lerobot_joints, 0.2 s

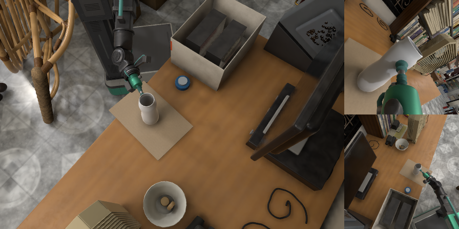R joints 100 70 36 50 121 -36 -9, 20 -705 144, 34 -94 0, -43 -15 89, 40. Torso joints 598. Camera 67 -1112 975, 5 37 -93, 99 -14 0
{"j1.pos": 100.4, "j2.pos": 69.9, "j3.pos": 36.3, "j4.pos": 50.3, "j5.pos": 120.5, "j6.pos": -35.9, "j7.pos": -8.8, "grip.pos": 100, "t1.pos": 598.3}

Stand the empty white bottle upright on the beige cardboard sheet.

{"j1.pos": 100.8, "j2.pos": 69.6, "j3.pos": 33.1, "j4.pos": 47.1, "j5.pos": 120.4, "j6.pos": -36.4, "j7.pos": -8.8, "grip.pos": 100, "t1.pos": 598.3}
